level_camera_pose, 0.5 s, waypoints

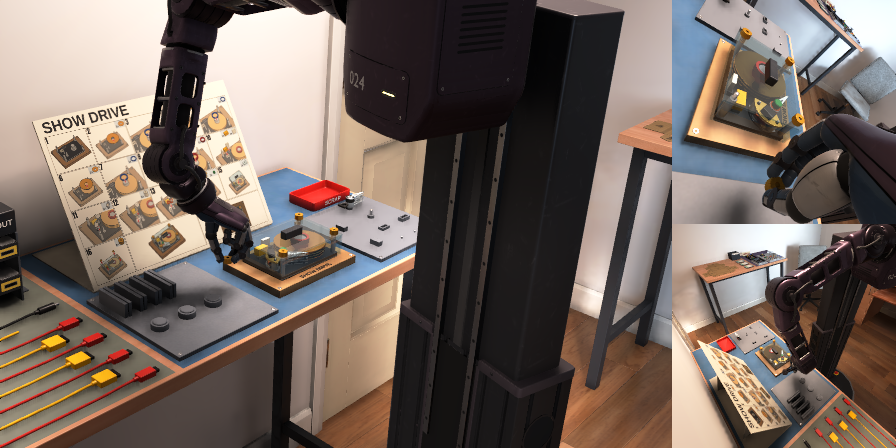R -145 678 1341, -1 100 0, 94 1 34, 9, tips 13 29 105, 20 49 106, 5 51 105, -9 36 47, -18 35 43. Base. Camera 754, 2 41 91, 100 -6 0
R464670585499600500594501534009t500500500i500500500m500500500r500500500l500500500 B500500500

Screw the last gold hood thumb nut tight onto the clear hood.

R470666608500600500556500583000t502513496i498492497m500495497
